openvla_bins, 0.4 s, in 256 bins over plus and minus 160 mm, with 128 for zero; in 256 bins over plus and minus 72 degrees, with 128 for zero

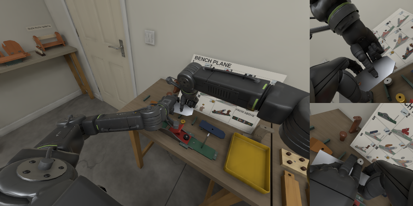R 128 32 562, -23 86 45, 60 -25 76, 0, tips 14 34 101, 19 48 104, 6 45 105, -9 36 46, -19 35 43. L 96 20 579, 36 31 88, -34 92 -18, 46, tips 13 -10 105, 20 -69 105, 5 -69 105, -8 -33 56, -18 -33 50. Base. Camera 1375, 0 -74 -67

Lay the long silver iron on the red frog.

128 128 128 128 128 128 0 128 128 128 128 128 128 128 128 128 128 128 128 128 128 128 129 128 127 130 127 128 64 128 119 126 127 134 128 128 134 127 128 128 125 128 128 125 128 128 128
